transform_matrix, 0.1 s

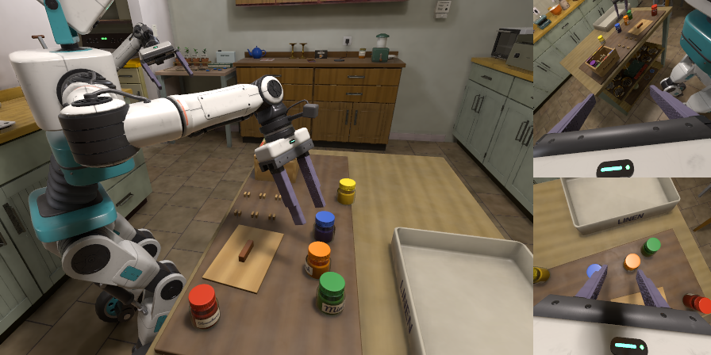R 327 -652 141, 9 -45 -89, -98 -19 0, 68. L 421 181 297, 9 -76 -65, -97 7 -22, 128. Base. Camera -61 -994 503, 55 69 -48, 77 -63 -2
right matrix: 0.164 -0.983 0.088 0.327 -0.874 -0.186 -0.450 -0.652 0.458 -0.003 -0.889 0.141; gripper: 0.068
left matrix: -0.214 -0.972 0.093 0.421 -0.651 0.071 -0.756 0.181 0.728 -0.222 -0.648 0.297; gripper: 0.128
base: 0.000 0.000 0.000

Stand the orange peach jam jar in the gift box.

right matrix: 0.107 -0.993 0.058 0.308 -0.885 -0.122 -0.450 -0.678 0.454 -0.003 -0.891 0.127
